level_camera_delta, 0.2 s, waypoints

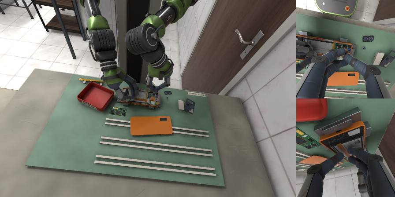R -2 495 354, 62 77 -12, 32 -11 94, 8, tips 0 -13 145, 12 12 147, -12 12 147. L 93 465 375, 4 100 0, 100 -4 1, 0, tips 0 4 143, 12 -9 148, -12 0 143. Base. Camera 1388, 10 82 57, 99 -13 0

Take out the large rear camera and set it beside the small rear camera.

R500510502500500501504t500500500i500508504m500500500 L525505499t500490495i500513493m500503499 B500500500
